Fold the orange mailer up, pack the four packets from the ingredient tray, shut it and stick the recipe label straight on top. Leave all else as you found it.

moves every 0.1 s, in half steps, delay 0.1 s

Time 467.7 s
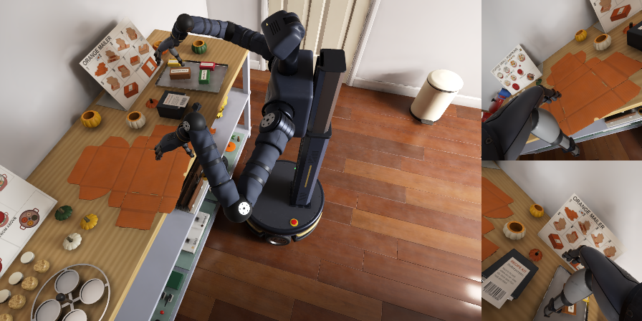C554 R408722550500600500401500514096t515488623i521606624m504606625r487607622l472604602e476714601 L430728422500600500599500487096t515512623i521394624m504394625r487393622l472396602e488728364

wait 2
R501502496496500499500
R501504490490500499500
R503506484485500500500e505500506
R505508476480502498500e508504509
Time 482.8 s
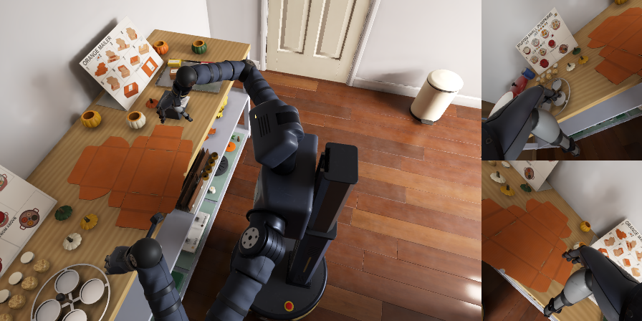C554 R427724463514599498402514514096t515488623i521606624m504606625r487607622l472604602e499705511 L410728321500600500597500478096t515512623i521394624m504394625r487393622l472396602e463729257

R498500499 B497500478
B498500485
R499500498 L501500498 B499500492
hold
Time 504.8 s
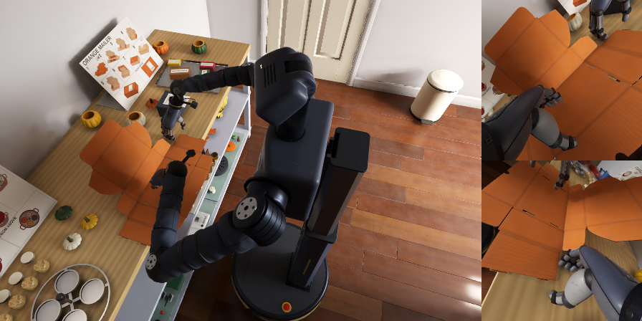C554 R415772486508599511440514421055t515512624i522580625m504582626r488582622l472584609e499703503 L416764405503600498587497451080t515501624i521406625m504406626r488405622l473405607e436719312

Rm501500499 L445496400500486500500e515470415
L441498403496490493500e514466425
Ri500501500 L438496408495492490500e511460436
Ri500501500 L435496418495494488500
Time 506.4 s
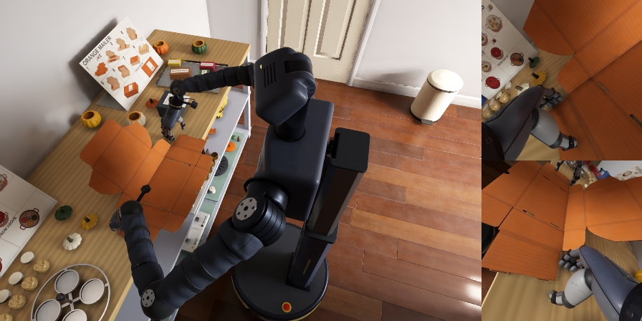C554 R415772486508599511440514421055t515512624i521582625m505582626r488582622l472584609e499703503 L385772369509599497593490464080t515501624i521406625m504405626r488405622l473405607e440711290

L523502494500494500500
L520502496
Ri500501500 L511502497500498500500
R499500502 L504500499
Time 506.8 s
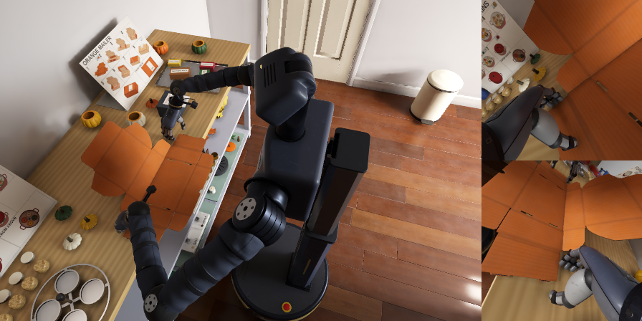C554 R415772486508599511440514421055t515512624i520582625m504582625r488582622l472584609e499703503 L390772368509600497594491468080t515501624i521405625m504406625r488405622l473405607e442711288

R498490506498498501500i501501500 L498490501i500501500m499500501
R503476505495492503500 L499476504499500502500
R520462477494482505500i500499500 L531464509506506516500e509488476
R536456442492474506500i500499500 L568458516513512533500
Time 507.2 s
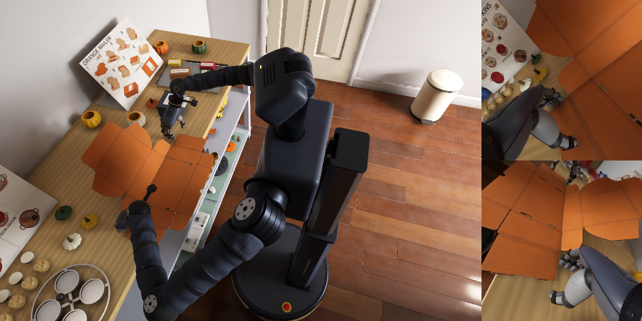C554 R415769487507599509442512419056t515512624i521583625m504582625r488582622l472584609e500703504 L390769368508600497594491468080t515501624i521406625m504406625r488405622l473405607e441711287

R525466416490474505500 L586464526515514534500m501500500
R505484399491476503500 L585476538513512527500
R485502383493478502500e461512476 L577486550509510519500
R473508373494482500500e448512465 L573492562507510517500
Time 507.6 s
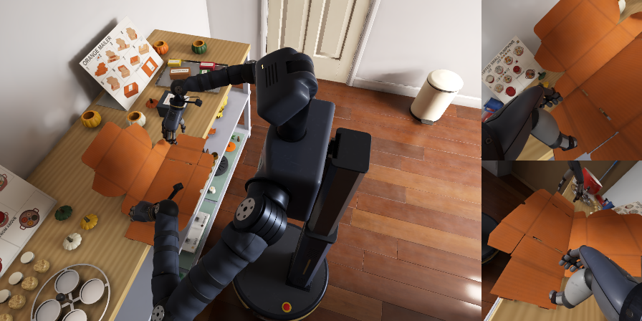C554 R420762469501600504458504409055t515512624i521582625m504582625r488582622l472584609e502703504 L406762374485599507590516460080t515501624i521406625m504406626r488405622l473405607e447713281

R475506375496486501500e446516459 L575496562508510515500
R481506388498488501500e452516458 L582500560508510515500
R488510421498492501500 L593508557511508518500
R492518458498496501500 L597520552513506521500e537566544
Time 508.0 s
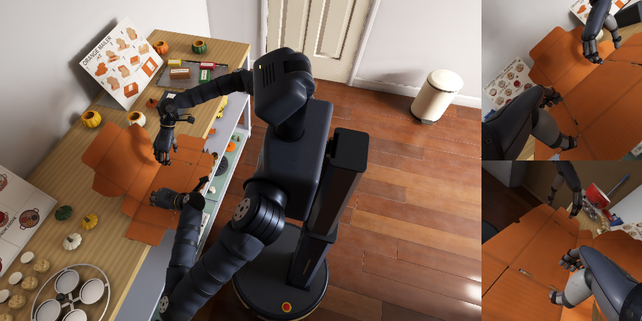C554 R414764442501600501470501405055t515512624i521582625m504582625r488582622l472584609e490706496 L423760388474595514584530455080t515501624i521406625m504406626r488405622l473405607e449723289

R496534484 L585530542511504520500e542556535
R501548498 L564540532511502520500e543546525
R502544501 L535552515511498518500e538534512
R500528500 L511556499508496515500
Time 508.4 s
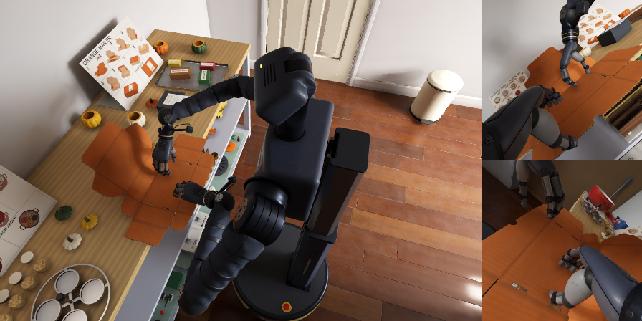C554 R413771437500600500472500404055t515512624i521582625m504582625r488582622l472584609e488710492 L440766398460589523577546456080t515501624i521406625m504406626r488405622l473405607e458736297

R500522500m500501500 L501536496504496507500
L496514499
R501522502t499502501
Ri499502501m500502501
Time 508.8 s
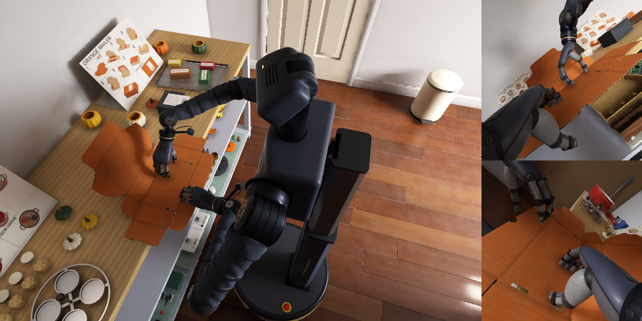C554 R413772436499600500471499404056t516510624i521580625m504580625r488582622l472584609e488711491 L442774398453584526574554460080t515501624i521406625m504406626r488405622l473405607e463739298

R501522502t499503501i499503501m500502501
hold
Rt499504500m501502500 L493500502
Ri499504500 L491502503
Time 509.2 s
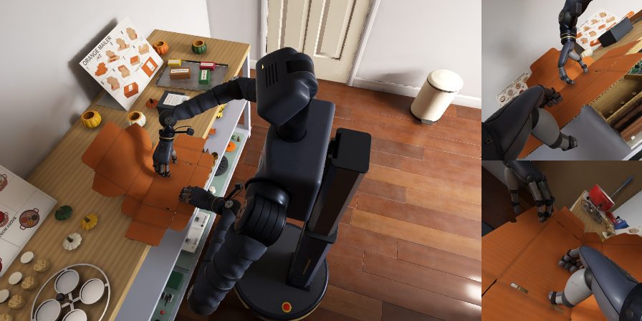C554 R413772436499600500471500404055t516510625i521580626m504581625r488582622l472584609e488710491 L442774398453585526574553460080t515501624i521406625m504406626r488405622l473405607e463739297

hold
Rt498504500i499505500
L496500501
Rt498504500m499501501
Rt498505500m499500501 L486500504500498500500
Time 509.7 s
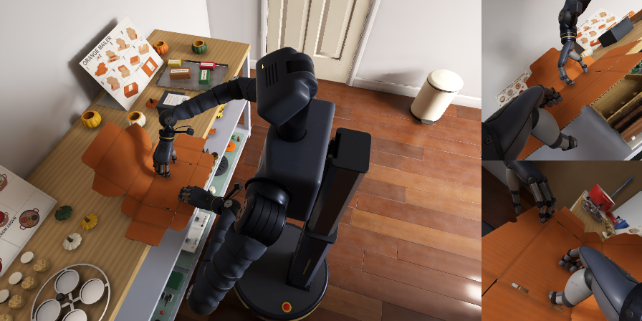C554 R413772436500600500471500404056t515511625i521580625m505583625r488582622l472584609e488710491 L441774399453585525574553460080t515501624i521406625m504406626r488405622l473405607e462739298

Ri499505500 L464500514500494500500
Ri500505500 L454496520500490500500
Rt498505499 L468490517501490498500
Rt499505499i501500500 L482478511e487500517
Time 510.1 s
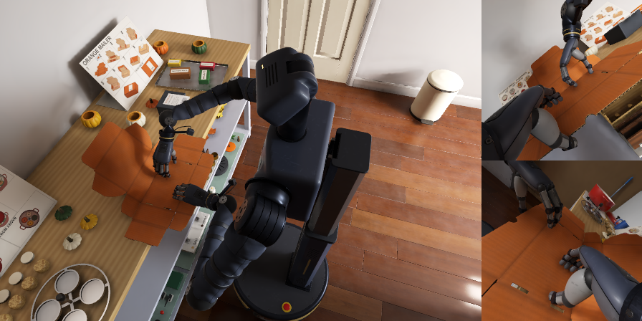C554 R413772436499600500471500404058t515510625i520584625m504582625r488582622l472584609e488710491 L435773401452584523576553464081t515502624i521406625m504406626r488405622l473405607e461740301

Rt500509499i500494500m500498500 L488458507500498500500e483492509
Rt501515499i500491500m500496500 L484444506t501495501e481490507
R503522505 L474442509t501493501e478488510
Rt500513500 L465444512t501492501e473484513
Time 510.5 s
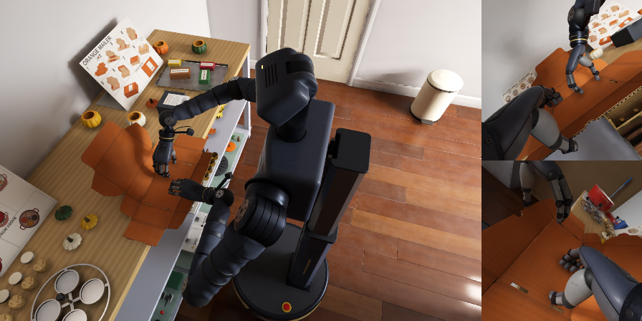C554 R413772436499600500471499404054t515512624i520583625m504581625r488582622l472584609e488711491 L433764402452585522577553465085t514506623i521406625m504406626r488405622l473405607e458739303

Rt500507500i500495500m500499500 L456452516t501491502e471482514
Rt500503500i501496500m500501500 L446464519e471480514
Rt500501500i501498500m500502500 L437480521t502491502e473482513
Rt500499500 L435494520t502489501e478484512
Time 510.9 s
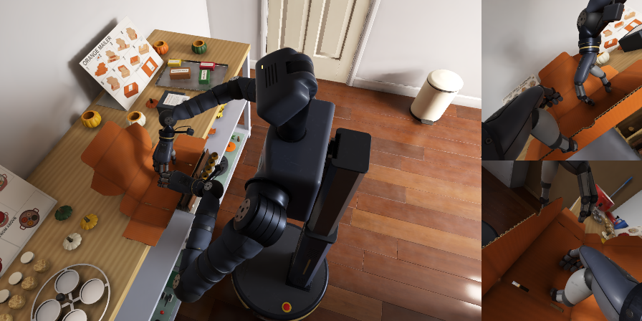C554 R413772436499600500471500404049t515516624i520581625m504579625r488582622l472584609e488711491 L423755405452585522577553465085t514506624i521406625m504406626r488405622l473405607e452735305

Ri501499500 L440504518t502488501e483488509
Rt500499500m500501500 L449514516e489492509
Rt500499500i501500500 L459522513t501489501e494496507
Rt500498500 L468522509
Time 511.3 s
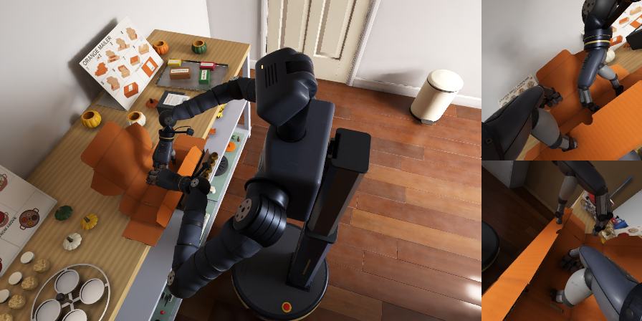C554 R413772436499600500471499404050t516515624i520581625m504580625r488582622l472584609e488711491 L412756408452585522577553465081t515502624i521406625m504406626r488405622l473405607e448733308

Rm500501500 L482514505
L495502496498506499500
L511490478494520492500
Rt500498501 L529486461490530484500
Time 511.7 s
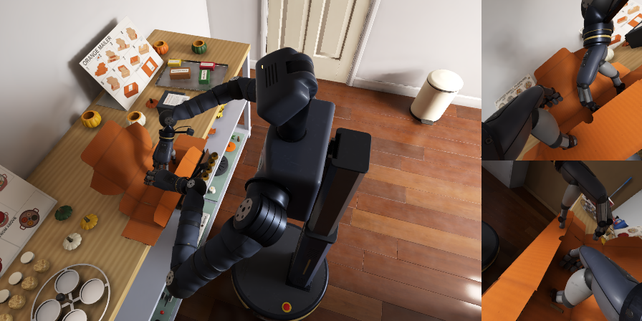C554 R413772436499600500471499404051t515515624i520581625m504581625r488582622l472584609e488711491 L411758408455586523577551461076t517497625i521406625m504406626r488405622l473405607e448732307

L540498449487536481500t499497500
L544516444485538481500t498500500e496438417
R505522504 L534530441484538483500t498502500
L522536434486538483500t498504500
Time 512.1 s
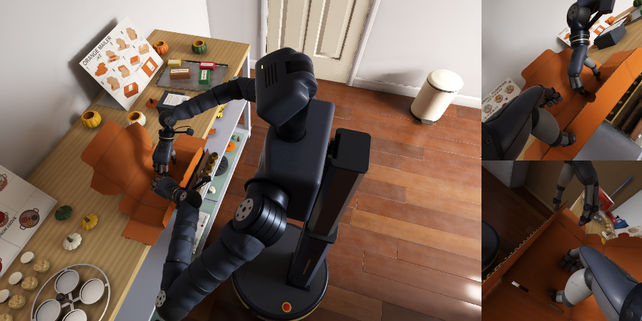C554 R413772436499600500471500404051t516515624i521581625m504581625r488582622l472584609e488710491 L420758397473593524569536437073t516494625i521406625m504406626r488405622l473405607e446721291

L509538421488536486500t499506500
L498532424490530491500t500505499
L496518457
L497506489499504498500
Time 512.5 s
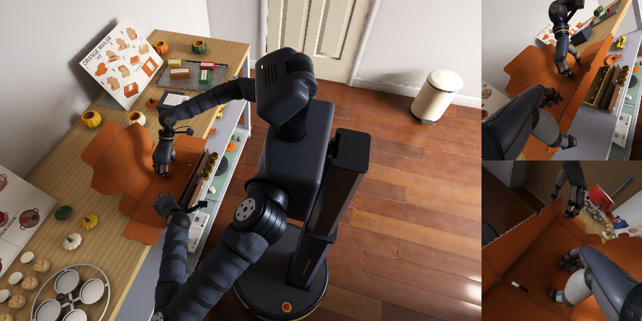C554 R413772436499600500471500404051t516515624i521580625m504581625r488582622l472584609e488710491 L423765381485597521554525420079t515500625i521406625m504406626r488405622l473405607e449706275

Lt500501500
hold
hold
hold
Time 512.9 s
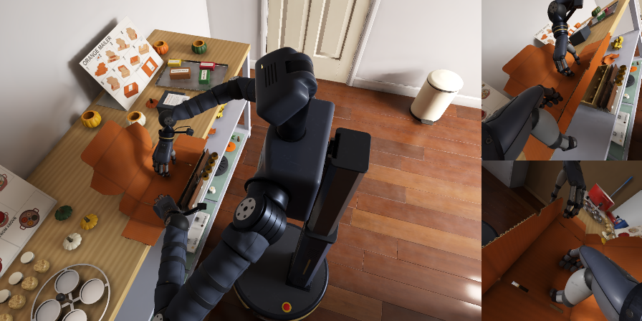C554 R413772436499600500471500404051t516515624i521580625m504581625r488582622l472584609e488710491 L423766381486597521554525419080t515501624i521406625m504406626r488405622l473405607e449705274

L499502502
hold
L499502502
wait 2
Lt500497500i500503500m500502500r500502500l500503501
Lt500489500i500511500m500510500r500511500l500510502
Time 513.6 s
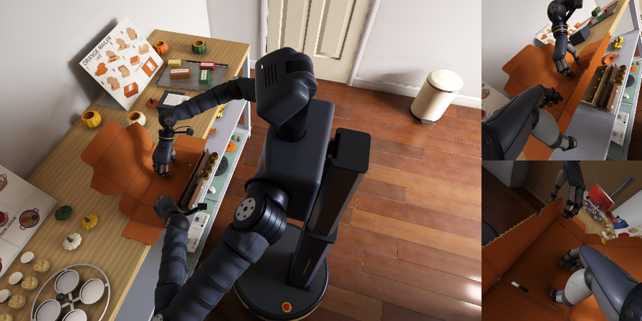C554 R413772436499600500471500404051t516515624i521580625m504581625r488582622l472584609e488710491 L423766381486597521554525420080t515501624i521406625m504406626r488405622l473406607e450705274

Lt500488500i500511500m500512500r500512500l500505502
Li500504500m500502499r500506500l499501500
Lt500499500i500501500m500501500r500501500l499498499
Lt500494500i500505500m500503500r500502500l500502499
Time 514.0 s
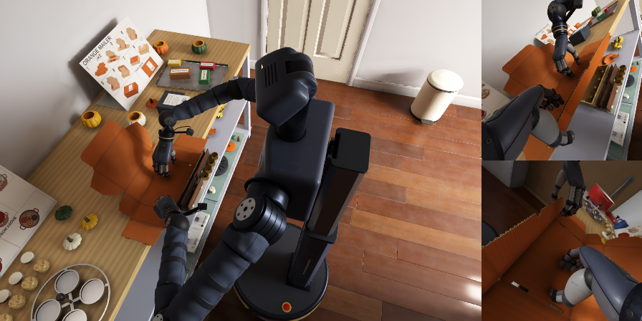C554 R413772436499600500471500404051t516515624i521580625m504581625r488582622l472584609e488710491 L423766381486597521554525420059t515489624i521416625m504414625r488416622l473414610e450705274

Lt501479497i500513499m500509499r500502500
Lt500499500i500501500m500501500
Lt500507500m500499500
L497502497500502500500
